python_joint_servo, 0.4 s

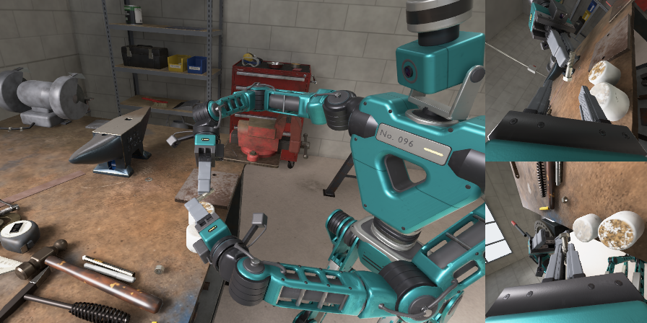R joints 58 78 -57 109 -66 52 50, 469 -255 135, 39 66 -64, -32 -56 -76, 10. L joints 44 -12 -29 57 -85 61 -146, 513 -203 111, -3 -100 -2, -37 3 -93, 52. Torso joints 196. Camera 737 263 518, -52 -72 -46, -83 56 6
right.servo_j([1.014, 1.360, -0.989, 1.909, -1.153, 0.910, 0.874])
right.gripper.move(0.010)
left.servo_j([0.763, -0.209, -0.507, 0.988, -1.480, 1.068, -2.549])
left.gripper.move(0.052)
torso.move(0.196)

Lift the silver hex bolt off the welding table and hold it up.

right.servo_j([1.012, 1.361, -0.989, 1.908, -1.150, 0.910, 0.871])
right.gripper.move(0.000)
left.servo_j([0.773, -0.241, -0.506, 0.941, -1.475, 1.052, -2.581])
left.gripper.move(0.035)
